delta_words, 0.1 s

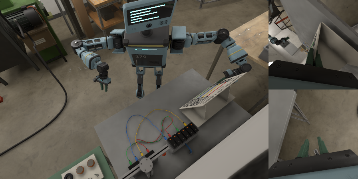R -357 1003 734, -16 94 -31, -89 0 46, 30. L 583 1021 744, -84 49 -24, 49 49 -72, 3. Base. Camera 1119, -8 81 58, 99 10 0

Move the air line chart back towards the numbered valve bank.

R right 1 near 3 tipaway 0 L right 1 down 1 near 3 tipleft 1 close 3 B502501500
